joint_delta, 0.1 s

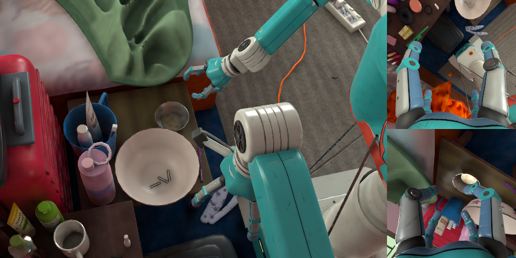R joints -10 52 -25 103 -5 -42 -15, 344 -479 406, 57 -22 -79, 36 93 0, 63, tips 0 -38 123, 38 0 123, 0 38 123, -38 0 123. L joints 100 26 -65 96 -87 98 1, 419 -12 789, 0 0 -100, 0 -100 0, 126, tips 0 73 123, 73 0 123, 0 -73 123, -73 0 123. Torso joints 210. Camera 604 212 1489, -17 -45 -88, -97 23 7

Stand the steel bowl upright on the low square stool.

R493510505520507490500501t500500500i500500500m500500500r500500500
